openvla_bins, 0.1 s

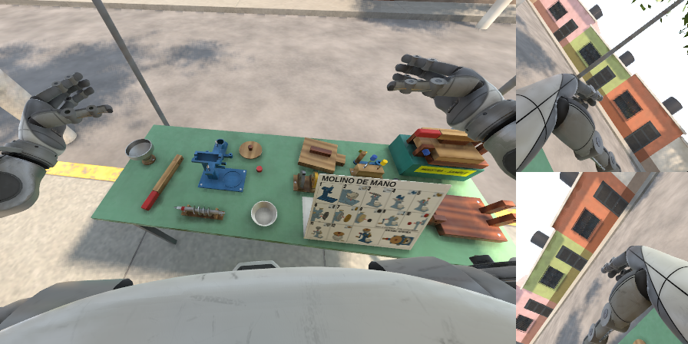R 284 -196 338, -81 -47 35, 58 -61 54, 104, tips 9 -10 133, 25 112 135, 7 113 135, -11 113 131. L -368 -172 377, 69 -64 34, 73 61 -31, 104, tips 9 10 133, 25 -112 135, 7 -113 135, -11 -113 131. Base. Head -4 56. Camera 748, 0 -56 -83

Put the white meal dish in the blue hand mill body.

128 128 128 128 128 128 255 128 128 128 128 128 128 128 128 128 128 128 128 128 128 128 128 128 128 255 128 128 128 128 128 128 128 128 128 128 128 128 124 152 124 128 128
